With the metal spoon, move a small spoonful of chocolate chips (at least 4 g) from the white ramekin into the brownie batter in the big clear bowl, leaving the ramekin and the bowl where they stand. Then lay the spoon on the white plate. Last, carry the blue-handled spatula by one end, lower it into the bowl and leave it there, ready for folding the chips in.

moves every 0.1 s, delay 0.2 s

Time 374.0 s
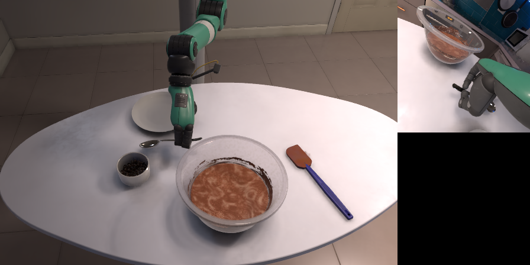C546 R492679416505600496488497401000t524544633i528567634m509554585

R494470477501504483500
R493473475500505482500
R491474475499505482500
R490476477498504483500
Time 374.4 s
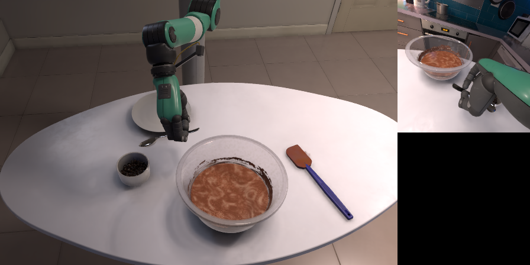C546 R491664407530595496483501402000t524544633i528567634m509554585

R489478480498504483500
R488481482498504483500
R487483483497503483500
R485485485496503483500
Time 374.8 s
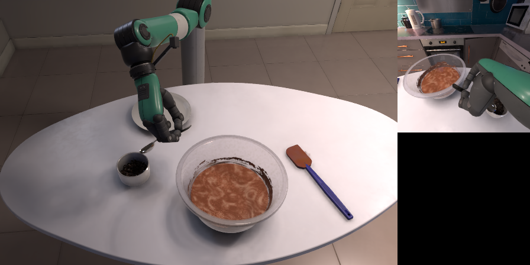C546 R488653397554584491477505403000t524544633i528567634m509554585

R484487487496503483500
R484489489495503483500
R484490490495503483500
R485493491496503485500
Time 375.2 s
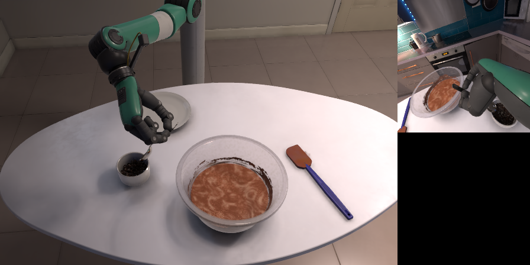C546 R482646391573566485475506403000t524544633i528567634m509554585

R486494493496502488500
R491496495497502491500
R494498497498501494500t501504499i500498500m500500499
hold
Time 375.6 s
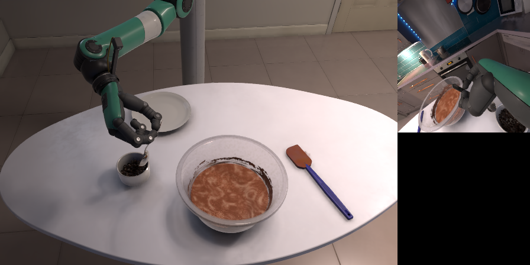C546 R476642387585548479473506404000t524544633i528567634m509554585

R499500500
hold
hold
R500504500503501500500
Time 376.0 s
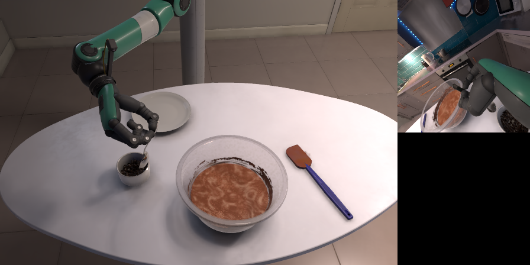C546 R475642386587544478473505404000t524544634i528567635m509554584

R498510500506502501500
R496519501507501500500
R494525502506501500500
R494527502
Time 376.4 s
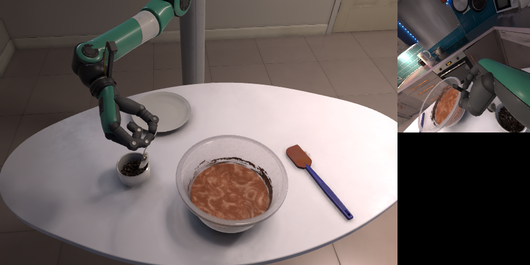C546 R474647387587546480471512405000t524544634i528567635m509554584

R496525502501500502500
R499521501502500503500
R502515499503500505500
R506511498503499509500
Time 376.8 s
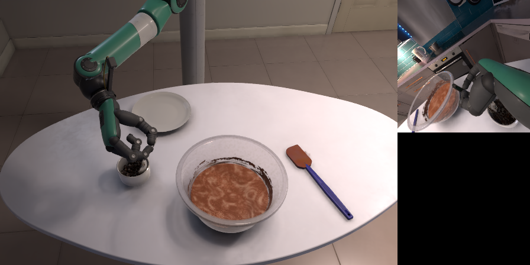C546 R472657387586548481471515406000t524544634i528567635m509554584

R509509498504498512500
R509508499505498512500
R509509499505498512500
R508510500504498511500
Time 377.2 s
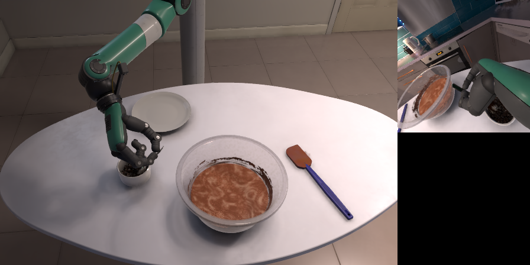C546 R475663387577562486470517406000t524544634i528567635m509554584

R506509501503497510500
R505509501503497510500
R505509501504497510500
R505509502503497509500
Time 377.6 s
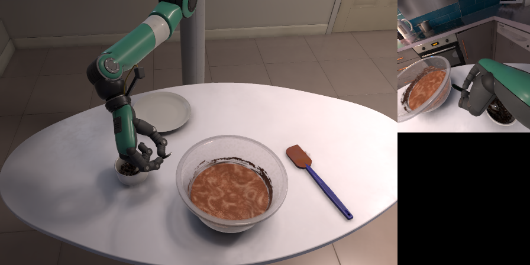C546 R477667387568573492471517406000t524544634i528567635m509554584

R504508501502497508500
R503508502502498507500
R502507501502498507500
R502507501502498506500
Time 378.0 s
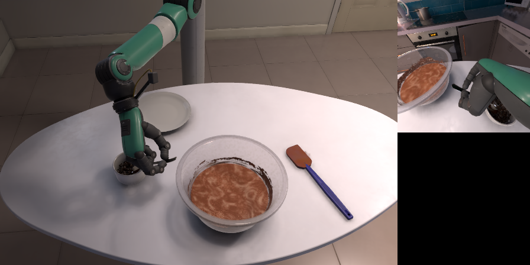C546 R479671388557582498473517405000t524544634i528567635m509554584

R501504500502499504500
R501502501501500502500
hold
hold
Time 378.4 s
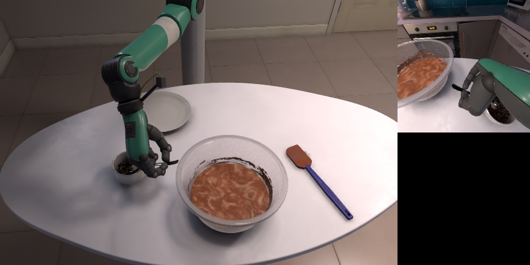C546 R479674389550586502473518405000t524544634i528567635m509554584

hold
hold
hold
hold
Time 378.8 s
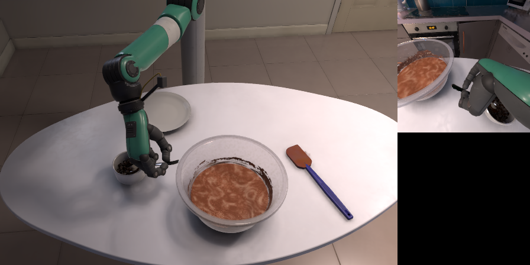C546 R479674389550586502473518405000t524544634i528567635m509554584

hold
hold
hold
hold
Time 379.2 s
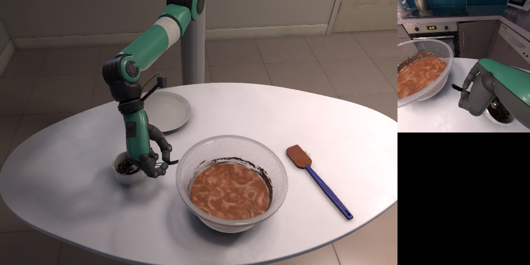C546 R479674389550586502473518405000t524544634i528567635m509554584

hold
hold
hold
hold
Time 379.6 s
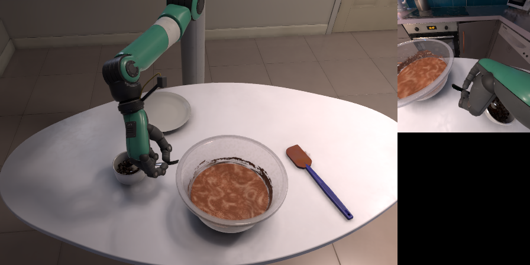C546 R479674389550586502473518405000t524544634i528567635m509554584

hold
R500501501500499500500
R500501502500497501500
R500501502501497501500
